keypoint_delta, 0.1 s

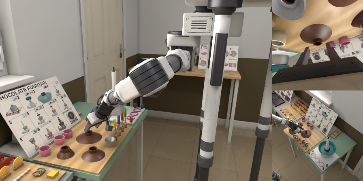R -215 488 981, -48 78 41, -65 0 -76, 54. Base. Camera 562, 0 29 96, 100 0 0

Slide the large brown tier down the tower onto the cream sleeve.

R498502501
